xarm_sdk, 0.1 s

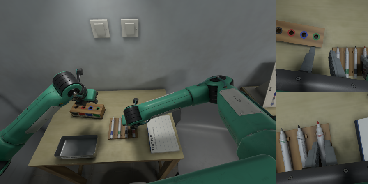R 499 -63 775, 37 -5 -93, -15 -99 -1, 13. L 567 133 940, 39 -13 -91, -30 -95 1, 30. Base. Head -11 46. Camera 134 -16 1417, 68 -14 -72, -20 -98 0
right.set_servo_cartesian([499.4, -63.3, 774.9, -179.6, -21.7, -8.5])
right.set_gripper_position(101)
left.set_servo_cartesian([566.6, 132.8, 940.0, 179.7, -23.9, -17.6])
left.set_gripper_position(229)
base.move(0.0, 0.0, 0.0)
head.move(-11.5, 45.9)

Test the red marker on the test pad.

right.set_servo_cartesian([499.3, -62.9, 780.5, -179.5, -21.7, -8.5])
right.set_gripper_position(2)
left.set_servo_cartesian([566.8, 132.9, 939.9, 179.6, -23.9, -17.6])
base.move(-0.1, 0.0, 0.0)
